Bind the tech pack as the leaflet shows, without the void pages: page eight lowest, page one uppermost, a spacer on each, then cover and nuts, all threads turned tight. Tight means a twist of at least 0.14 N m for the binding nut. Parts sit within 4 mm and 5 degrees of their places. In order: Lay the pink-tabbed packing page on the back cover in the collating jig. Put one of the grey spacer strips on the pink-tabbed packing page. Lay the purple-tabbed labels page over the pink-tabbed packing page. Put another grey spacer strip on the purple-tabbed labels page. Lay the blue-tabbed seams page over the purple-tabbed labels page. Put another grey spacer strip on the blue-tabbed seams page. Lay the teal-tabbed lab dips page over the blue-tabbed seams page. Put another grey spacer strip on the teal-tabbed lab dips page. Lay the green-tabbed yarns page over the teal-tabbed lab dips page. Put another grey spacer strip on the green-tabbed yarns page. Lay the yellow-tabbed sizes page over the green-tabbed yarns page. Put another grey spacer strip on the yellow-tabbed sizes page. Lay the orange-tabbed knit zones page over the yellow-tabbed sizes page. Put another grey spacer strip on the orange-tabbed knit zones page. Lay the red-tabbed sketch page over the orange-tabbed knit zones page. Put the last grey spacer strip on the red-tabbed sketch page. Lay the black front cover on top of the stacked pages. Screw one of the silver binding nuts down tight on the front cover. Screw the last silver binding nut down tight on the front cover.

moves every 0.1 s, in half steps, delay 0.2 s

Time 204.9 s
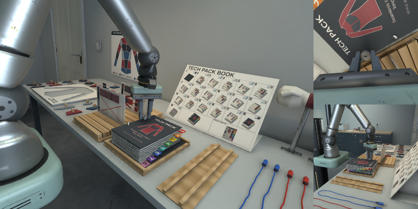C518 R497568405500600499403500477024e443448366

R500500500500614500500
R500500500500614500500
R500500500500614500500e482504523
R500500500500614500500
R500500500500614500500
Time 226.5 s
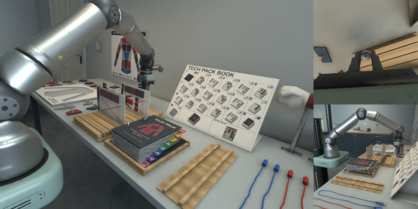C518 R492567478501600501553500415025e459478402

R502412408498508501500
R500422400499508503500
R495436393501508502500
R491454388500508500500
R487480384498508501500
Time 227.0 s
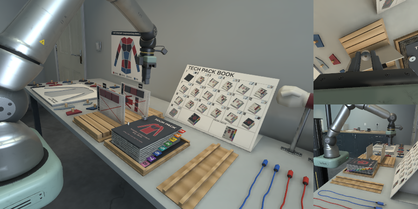C518 R493543454500600501547501412025e453458380

R485504380498508501500
R483526379500508500500
R479540381501508502500
R477552386501508502500
R476560393500508500500
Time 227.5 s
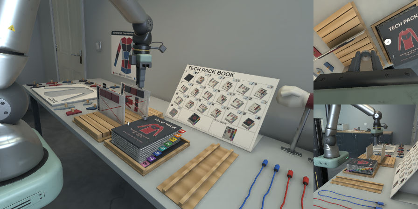C518 R489543421501600502540502409025e439445358

R474564400497508499500
R475564413498506501500
R481558430496506502500
R486550447496506500500
R493530473
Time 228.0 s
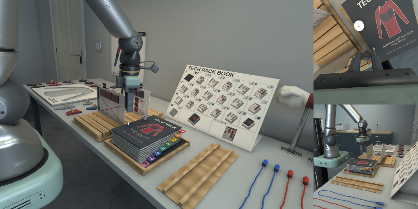C518 R482560394500600502534502406025e431442348

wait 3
R500500500
hold
R505500502
R512498503
R515500504
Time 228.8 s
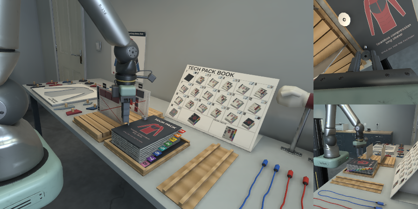C518 R481565389500600500532500405025e432442347

R513504505
R508506503
R503506501
R500508500
R500510500
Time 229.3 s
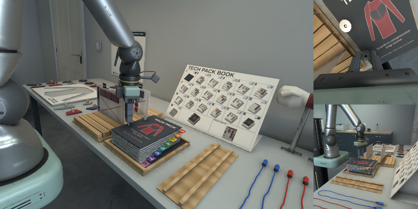C518 R484565390500600500532500405025e434443349

R500512500
R500510500
R500506500
hold
hold
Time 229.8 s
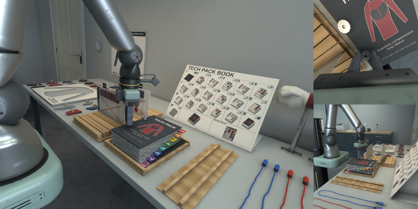C518 R484568390500600500532500405025e436443350

R500504500500528500500
R500504500500558500500
R500504500500584500500
R500504500500604500500
R500504500500614500500
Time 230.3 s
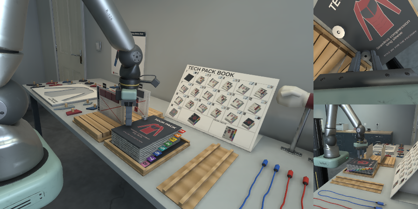C518 R484568390500600500503500400025e436443350

R500504500500616500500
R500504500500616500500
R500504500500616500500
R500504500500616500500
R500504500502614499500
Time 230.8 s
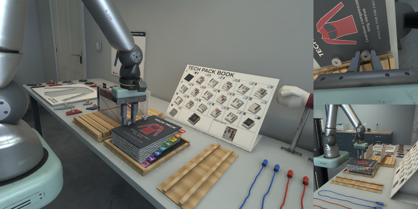C518 R484568390500600500414500449025e435443352

R500504500502614499500
R500504500500616500500
R500504500500616500500
R500504500500616500500
R500504500500616500500
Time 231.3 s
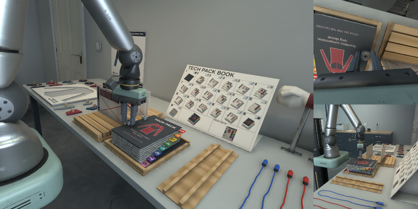C518 R484568390500600500415500552025e434443352

R500504500500616500500e496500515
R500504500500616500500
R500504500500614500500
R502504499502616499500
R502504499502616499500
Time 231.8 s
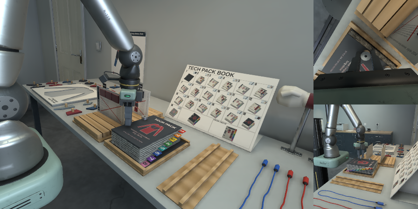C518 R483568390500600500507500600025e433443355

R502504499500616500500
R502504499500616500500
R502504499500616500500
R502504499500610500500
R500504500500590500500
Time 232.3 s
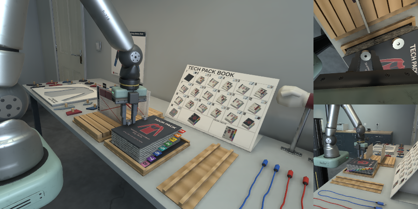C518 R484568390500600500591500540025e432443356

R500504500500564500510
R500504500500536500508
hold
hold
R502500499500494500500
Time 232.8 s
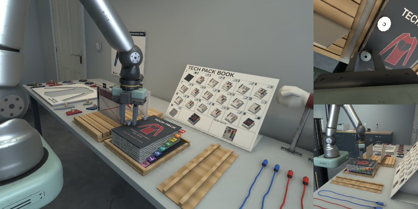C518 R484569390500600500598500480033e431444358

R502498499500470500500
R500496500500440500500
R498498501500412500500
R500500500500394500500
R500500500500386500500
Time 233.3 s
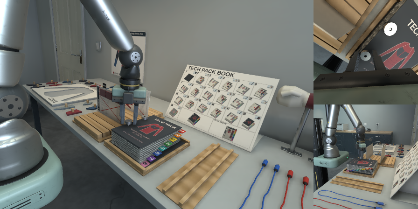C518 R484568390500600500599500512033e432443357

R500500500500384500500
R500500500500386500500
R500500500500386500500
R500500500500386500500
R500500500500384500500
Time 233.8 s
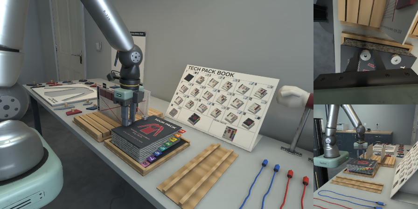C518 R484568390500600500536500593033e433443355

R500500500500384500500
R500500500500386500500
R500500500500386500500
R500500500500384500500
R500500500500386500500
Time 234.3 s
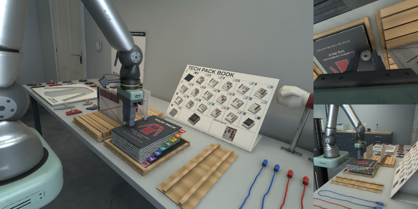C518 R484568390500600500433500575033e434443354

R500500500500386500500
R500500500499386498500
R500500500499386498500
R500500500500386500500
R500500500500384500500
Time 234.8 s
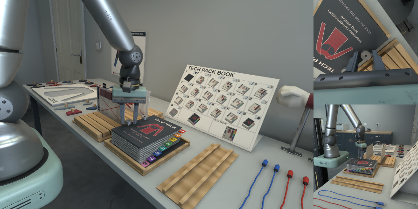C518 R484568390500600500403500475033e435443352

R500500500500384500500
R500498500500386500500
R500500500500386500500
R500500500500390500500
R500500500500418500500
